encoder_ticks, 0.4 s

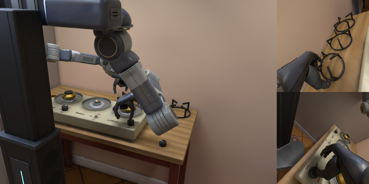R joints 85 37 -102 106 73 -86 -74, 310 -150 118, 0 1 -100, -17 99 1, 46, tips 15 17 124, 24 77 126, 7 77 125, -10 40 66, -21 39 60. L joints 15 65 -88 49 70 -38 -2, 645 29 108, 0 1 -100, -79 61 0, 42, tips 14 -7 124, 15 -86 126, 6 -44 74, -10 -40 66, -21 -39 60. Torso joints 694. Base. Camera -564 -544 637, 87 32 -37, 36 -93 3
3010,2471,887,3259,2873,1072,1201,46,15,17,124,24,77,126,7,77,125,-10,40,66,-21,39,60,2216,2785,1051,2606,2841,1612,2026,42,14,-7,124,15,-86,126,6,-44,74,-10,-40,66,-21,-39,60,694,0,0,2048

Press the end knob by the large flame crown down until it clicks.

3015,2468,881,3252,2870,1077,1194,46,15,16,124,24,77,126,7,77,125,-10,40,65,-22,39,60,2216,2784,1051,2606,2841,1612,2025,42,14,-7,124,15,-86,125,6,-44,74,-10,-40,66,-21,-39,60,694,0,0,2048
